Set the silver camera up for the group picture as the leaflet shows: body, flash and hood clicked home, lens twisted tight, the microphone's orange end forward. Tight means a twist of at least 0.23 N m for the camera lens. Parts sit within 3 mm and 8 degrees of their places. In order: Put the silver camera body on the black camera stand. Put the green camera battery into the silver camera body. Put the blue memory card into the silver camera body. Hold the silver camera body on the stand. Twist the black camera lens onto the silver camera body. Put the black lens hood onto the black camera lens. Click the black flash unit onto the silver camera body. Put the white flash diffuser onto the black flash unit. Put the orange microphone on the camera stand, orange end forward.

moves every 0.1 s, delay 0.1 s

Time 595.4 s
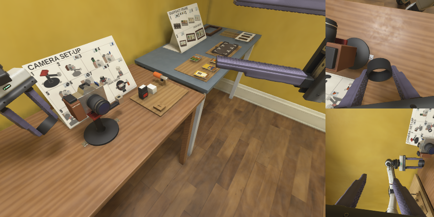C544 R521516304403494524492599493067e633552238 L409594328519598504471509405058e370548258 E503544

L551488480493489490500
L552489481493489490500
L550490483493490490500
L547492485493491491500
L537494490495493492500
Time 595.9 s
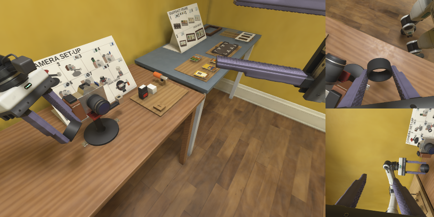C544 R521516304403494524492599493067e633552238 L437588317536593497493499400058e371550260 E503544

L526496494497495495500
L518497496498496496500
L513498496498497497500
L508499498
hold
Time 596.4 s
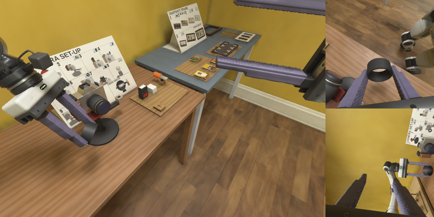C544 R521516304403494524492599493067e633552238 L449587314543590495501494400058e374552263 E503544

hold
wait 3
B500500503
B500500507
B500500512
B500500516
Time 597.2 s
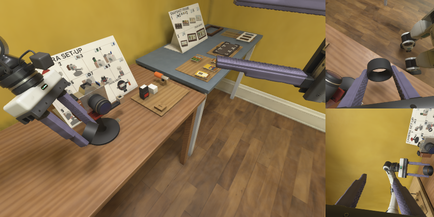C544 R521516304403494524492599493067e633552238 L449587314543590495501494400058e374552264 E503544

B500500521
L499500500 B500500526
R499500500 B500500531
B500500535
B500500540
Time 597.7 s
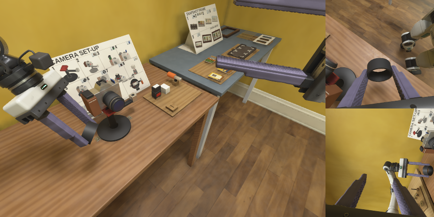C544 R521516304403494524492599493067e633552238 L449587314543590495501494400058e374552264 E503544

B500500544
B500500548
B500500551
B500500555
L499500499 B500500559
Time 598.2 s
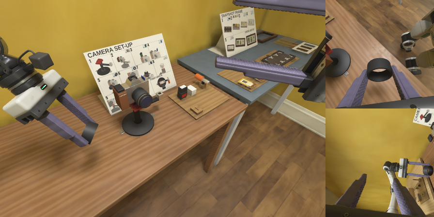C544 R521516304403494523492599493067e633552239 L449587314543590495501494400058e374552263 E503544

B500500563
L500500500500499500500 B500500566
L500500500 B500500568
B500500571
R499500500 B500500573
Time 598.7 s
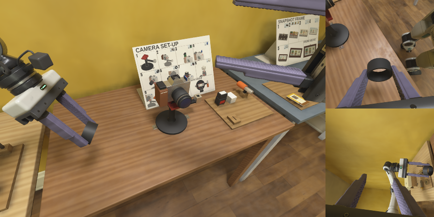C544 R521516304403494523492599493067e633552239 L448587314543590495502494400058e373552263 E503544

B500500576
B500500578
B500500580
B500500581
B500500582
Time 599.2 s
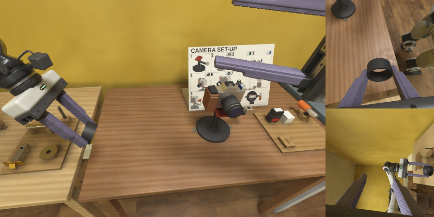C544 R520516304403494523492599493067e633552239 L448587314544590496502494400058e373552263 E503544

B500500583
R500500500500500500500 B500500583
B500500584
B500500584
B500500584
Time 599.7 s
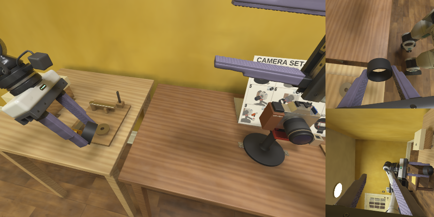C544 R520516304403494523492599493067e633552239 L448587314544590495502494400058e373552263 E503544

B500500583
B500500583
B500500582
B500500580
B500500578
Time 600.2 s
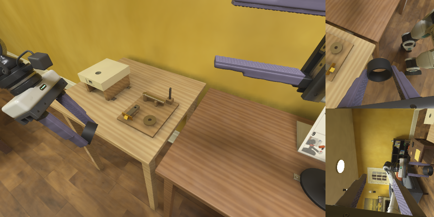C544 R520516304403494523492599493067e633552239 L448587314544590496502494400058e373552263 E503544

B500500577
B500500575
B500500572
B500500569
R501500500 B500500567
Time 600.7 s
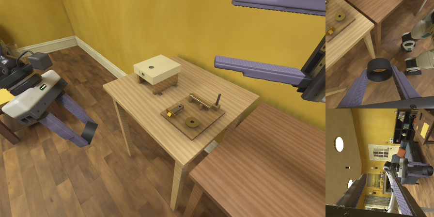C544 R520516304403494523492599493067e633552239 L448587314544590496502494400058e373552263 E503544

B500500564
B500500560
B500500557
B500500553
B500500549
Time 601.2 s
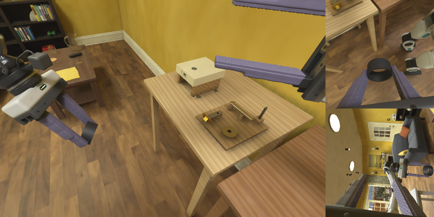C544 R520516304403494523492599493067e633552239 L448587314544590495502494400058e373552263 E503544

B500500546
L501500500 B500500542
B500500537
R501500500 B500500532
B500500528
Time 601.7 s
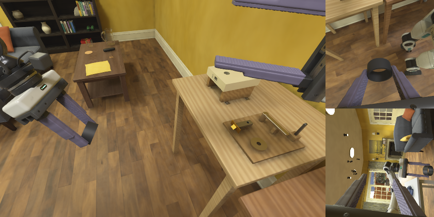C544 R520516304403494523492599493067e633552239 L449587314544590495502494400058e373552263 E503544

B500500523
B500500519
B500500514
R501500499 L501500501500501500500 B500500509
hold
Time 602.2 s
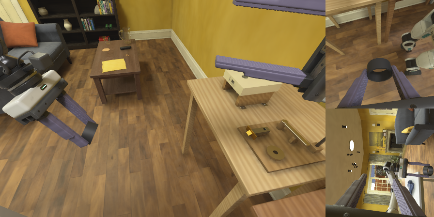C544 R521516304403494523492599493067e633552239 L449587314544590495502494400058e373552263 E503544

B497500501
B489500500
B480500500
B471500501
R500499499 B462500501
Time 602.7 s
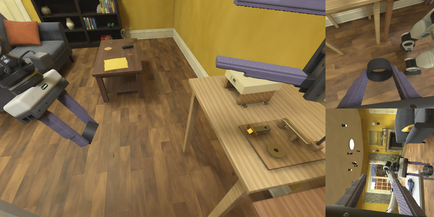C544 R521516304403494523492599493067e633552238 L449587314543590495501494400058e374552263 E503544

B454500501
B448500501
B443500501
B439500500
B436500500
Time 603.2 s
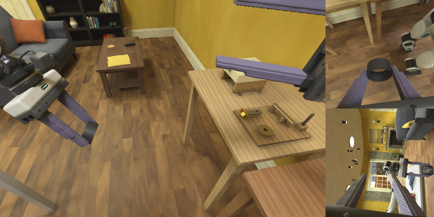C544 R521516304403494523492599493067e633552238 L449587314544590495501494400058e374552264 E503544

B434500501
B433500501
B434500501
B436500501
L500500500 B440499501
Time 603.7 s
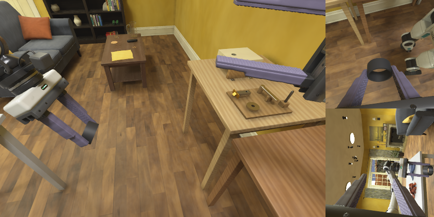C544 R521516304403494523492599493067e633552239 L449587314544590495501494400058e374552264 E503544

B445499501
B451500501
B458501501
B465500500
B473500500
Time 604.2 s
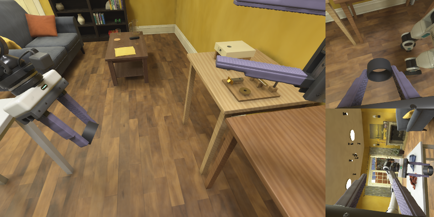C544 R521516304403494523492599493067e633552239 L449587314543590495501494400058e374552264 E503544

B483500500
B492500500
B498500496
B501500487
B501500475
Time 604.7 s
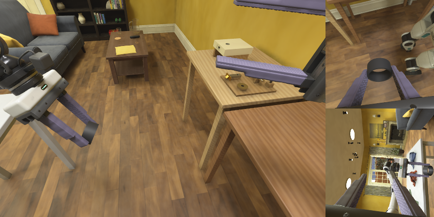C544 R521516304403494523492599493067e633552238 L449587314544590495501494400058e374552264 E503544

B500500463
R501500499 L501500500 B499500453
B499500444
B499500437
B500500431
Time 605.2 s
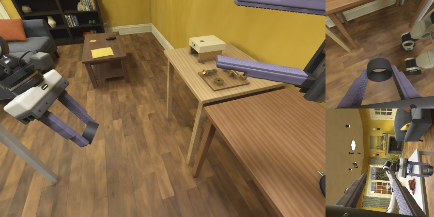C544 R521516304403494523492599493067e633552238 L449587314544590495501494400058e374552264 E503544

B500500427
R501500500500501500500 L501500501 B500500425
B500500426
B500500428
B500500431
